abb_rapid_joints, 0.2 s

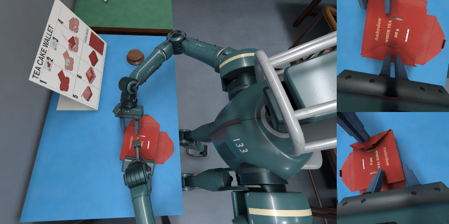R joints 66 43 -76 99 -81 58 -35, 465 -62 41, 1 65 -76, 99 -12 -9, 50. L joints 86 41 -96 114 -93 62 -26, 413 62 50, 6 -36 -93, -99 11 -10, 11. Torso joints 324. Base. Camera 346 161 798, -6 -39 -92, -100 -1 7
T_ROB_R: MoveAbsJ [65.7,43.4,-75.8,99.1,-81.2,57.7,-35.3], vmax, fine, tool0;
T_ROB_R: g_MoveTo 49.8;
T_ROB_L: MoveAbsJ [86.3,40.8,-96.2,113.5,-92.6,62.1,-25.5], vmax, fine, tool0;
T_ROB_L: g_MoveTo 11.1;
Set_torso [323.6];
Set_base [0.0,0.0,0.0];

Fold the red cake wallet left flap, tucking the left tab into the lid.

T_ROB_R: MoveAbsJ [65.4,43.1,-76.4,99.0,-82.2,57.4,-35.2], vmax, fine, tool0;
T_ROB_L: MoveAbsJ [86.1,40.9,-96.4,113.4,-92.8,62.2,-25.6], vmax, fine, tool0;
T_ROB_L: g_MoveTo 11.5;
Set_base [0.0,0.1,0.0];
